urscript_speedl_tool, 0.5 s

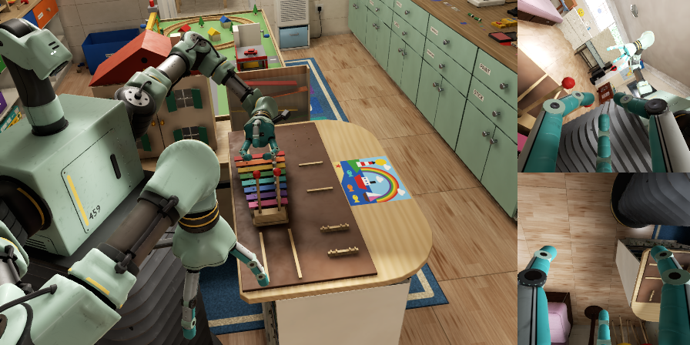R -116 565 465, 0 100 0, 35 0 93, 142, tips 0 -82 147, 71 41 147, -71 41 147. L -52 643 975, -7 -1 -100, -3 -100 2, 33, tips 0 25 146, 21 -12 146, -22 -12 147. Base. Camera 863, -4 59 81, 100 7 0

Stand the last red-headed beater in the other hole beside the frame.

speedl(in_tool([0.001, 0.000, 0.000, 0.00, 0.00, 0.00]), a=5) # right
rq_move(0) # right
set_thumb([0.000, 0.000, 0.000]) # right
set_index([0.000, 0.000, 0.000]) # right
set_middle([0.000, 0.000, 0.000]) # right
speedl(in_tool([0.007, 0.214, -0.026, 0.00, 0.00, 0.00]), a=5) # left
rq_move(194) # left
set_thumb([0.000, 0.000, 0.000]) # left
set_index([0.000, 0.000, 0.000]) # left
set_middle([0.000, 0.000, 0.000]) # left
set_base([0.000, 0.000, 0.000])
